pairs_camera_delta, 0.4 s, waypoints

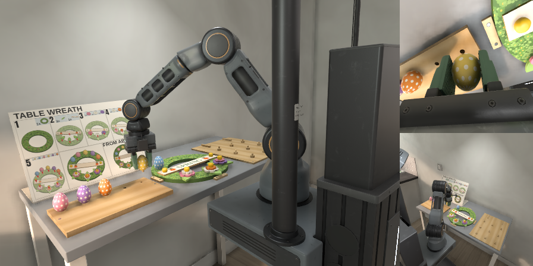R -198 105 919, 5 98 21, 91 -13 39, 36. Base. Camera 347, -6 -98 -21

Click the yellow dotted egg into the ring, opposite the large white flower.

position x=+30 y=-60 z=+95 rotation rx=-0.2 ry=+0.6 rz=-0.2 grip=-9 | base forward=+0 left=+0 turn_left=+0.0
